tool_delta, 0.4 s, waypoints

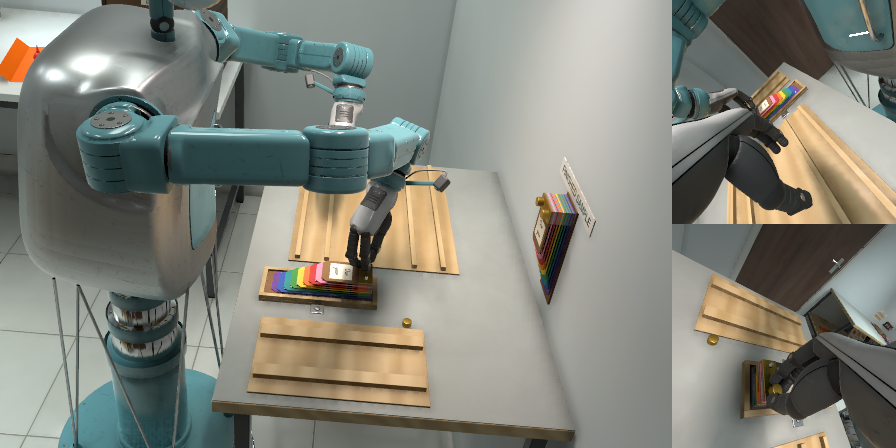R 111 747 992, 0 100 0, -62 0 -79, 10, tips 15 32 125, 24 57 127, 7 57 126. L 52 710 1245, 0 100 0, 5 0 100, 65, tips 15 -7 124, 21 -86 125, 4 -86 125. Base. Camera 808, 4 56 83, 100 -7 0

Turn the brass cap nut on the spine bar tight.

R500500500500500503490t502519494i498493497m499494497 L500500500500500500501t500500500i500500500m500500500
